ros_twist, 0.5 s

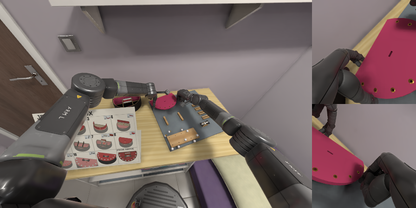R 723 -55 38, 35 23 -91, 74 52 42, 0, tips 21 44 81, 17 48 124, 6 44 75, -10 40 66, -22 39 60. L 662 121 38, 0 0 -100, -99 -10 0, 88, tips 15 7 124, 24 -100 125, 6 -93 125, -10 -40 66, -21 -39 60. Base. Head 9 42. Camera 100 13 596, 69 12 -71, 16 -99 -1

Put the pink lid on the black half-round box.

right_twist: {linear: {x: -0.002, y: 0.009, z: 0.000}, angular: {x: 0.00, y: 0.00, z: 0.00}}
right_gripper: {position: 0.000}
right_thumb: {thumb_x: 0.000, thumb_y: 0.000, thumb_z: 0.000}
right_index: {index_x: 0.000, index_y: 0.000, index_z: 0.000}
right_middle: {middle_x: 0.000, middle_y: 0.000, middle_z: 0.000}
right_ring: {ring_x: 0.000, ring_y: 0.000, ring_z: 0.000}
right_little: {little_x: 0.000, little_y: 0.000, little_z: 0.000}
left_twist: {linear: {x: 0.000, y: 0.000, z: 0.000}, angular: {x: 0.00, y: 0.00, z: 0.00}}
left_gripper: {position: 0.083}
left_thumb: {thumb_x: 0.000, thumb_y: 0.000, thumb_z: 0.000}
left_index: {index_x: 0.000, index_y: 0.000, index_z: 0.000}
left_middle: {middle_x: 0.001, middle_y: 0.015, middle_z: 0.000}
left_ring: {ring_x: 0.000, ring_y: 0.000, ring_z: 0.000}
left_little: {little_x: 0.000, little_y: 0.000, little_z: 0.000}
cmd_vel: {linear: {x: 0.000, y: 0.000}, angular: {z: 0.000}}
head: {pan: 0.00, tilt: 0.00}
